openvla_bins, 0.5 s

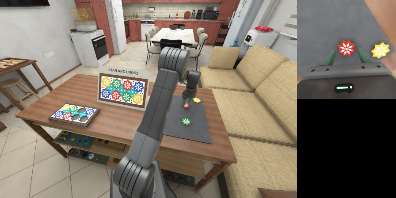R 295 28 878, -1 76 64, 79 -39 47, 71. Base. Camera 633, 0 -77 -64

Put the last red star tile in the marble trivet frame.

128 136 136 128 131 128 164 128 128 128
